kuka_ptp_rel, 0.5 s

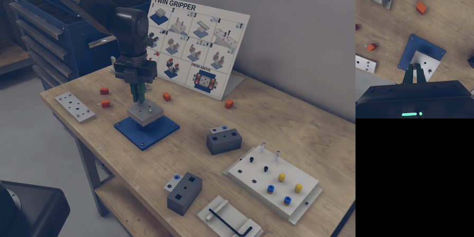R joints 17 44 91 0 45 -9, 505 -204 903, 0 0 -100, -13 -99 0, 9. Torso joints 494. Base. Camera -166 -437 1386, 77 13 -63, 16 -99 -1

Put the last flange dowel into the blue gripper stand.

PTP_REL {A1 -0.06, A2 0.47, A3 0.11, A4 0.01, A5 -0.60, A6 0.05}
GRIP(0.0)
